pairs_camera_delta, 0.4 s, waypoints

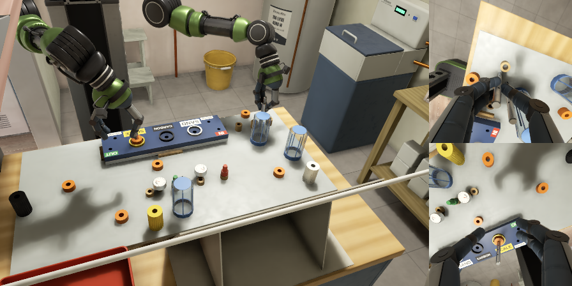R -245 -27 854, -5 75 66, -100 -5 -3, 52, tips 0 -35 146, 12 34 147, -12 34 147. L 168 -123 1109, -5 75 66, 55 57 -61, 0, tips 0 8 146, 12 -8 147, -12 -8 147. Base. Camera 722, 5 -75 -66

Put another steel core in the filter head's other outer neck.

R: position x=-6 y=+20 z=-22 rotation rx=-0.6 ry=+6.6 rz=+5.3 grip=+1 thumb thumb_x=+0 thumb_y=+0 thumb_z=+0 index index_x=+0 index_y=+0 index_z=+0 middle middle_x=+0 middle_y=+1 middle_z=+0 | L: position x=-8 y=-37 z=-38 rotation rx=-0.1 ry=+1.3 rz=+1.1 thumb thumb_x=+0 thumb_y=-4 thumb_z=-2 index index_x=+0 index_y=+4 index_z=-2 middle middle_x=+0 middle_y=+4 middle_z=-1
